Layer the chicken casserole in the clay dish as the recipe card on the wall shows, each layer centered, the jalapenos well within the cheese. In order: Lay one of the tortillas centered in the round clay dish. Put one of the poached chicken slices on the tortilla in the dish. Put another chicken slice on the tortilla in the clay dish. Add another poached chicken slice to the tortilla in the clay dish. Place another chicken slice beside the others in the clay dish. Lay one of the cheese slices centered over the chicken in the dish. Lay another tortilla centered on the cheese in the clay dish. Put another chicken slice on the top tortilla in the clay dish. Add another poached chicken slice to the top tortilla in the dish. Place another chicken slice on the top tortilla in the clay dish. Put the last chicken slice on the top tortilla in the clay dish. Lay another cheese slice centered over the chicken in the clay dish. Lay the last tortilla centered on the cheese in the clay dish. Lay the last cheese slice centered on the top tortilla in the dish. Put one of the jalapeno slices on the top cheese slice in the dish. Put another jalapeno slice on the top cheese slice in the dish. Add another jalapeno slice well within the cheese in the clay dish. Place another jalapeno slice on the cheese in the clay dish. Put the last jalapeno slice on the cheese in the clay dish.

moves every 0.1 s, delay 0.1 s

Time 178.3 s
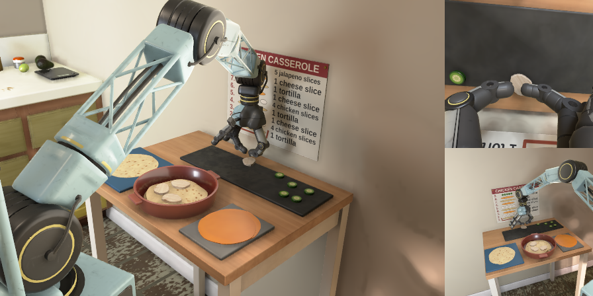C523 R526646575501600500427501568009t500481658i530625657m500512660r470624657e487531475

Rt500505499m500496500
Rt500504500m500497500
R500501501500499500500t500498500m500508500
R501504504500496500500t500493500m500512500
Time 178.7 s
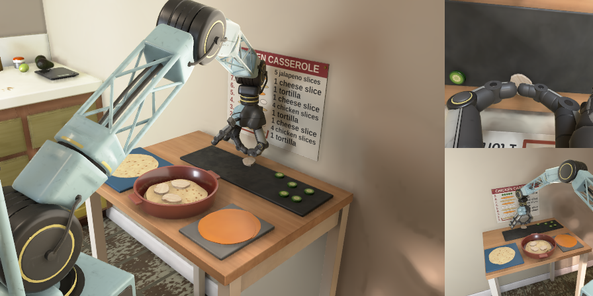C523 R526646575501600500427501568000t500485658i530625657m500508660r470624657e487531475

R501507509500491500500t500489500m500514500
R502511514500486500500t500488501m500513500
R502511514500485500500t500488500m500512500
R501509510500489500500t500488500m500512500
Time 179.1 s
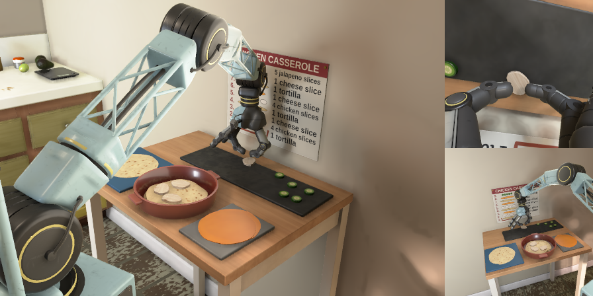C523 R526649579501600500418501558022t500477658i530625657m500522660r470624657e488536478

R500504506500494499500t500491500
Rt500494500m500505500
R500500501
hold
